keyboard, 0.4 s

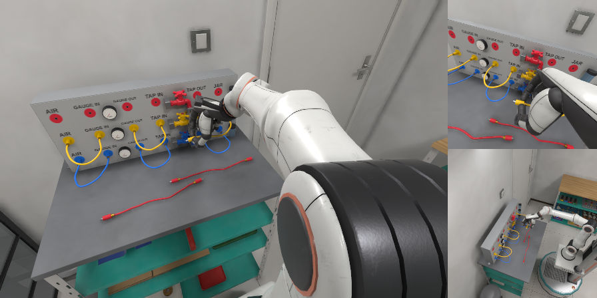R -105 428 583, -41 91 -6, -34 -9 94, 0, tips 25 51 154, 26 79 156, 9 64 89, -14 61 79, -31 59 72. Base. Head -23 38. Camera 586, 0 62 78, 100 0 0

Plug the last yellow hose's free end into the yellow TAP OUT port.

> a12 r2 w31 k1 e17 j2
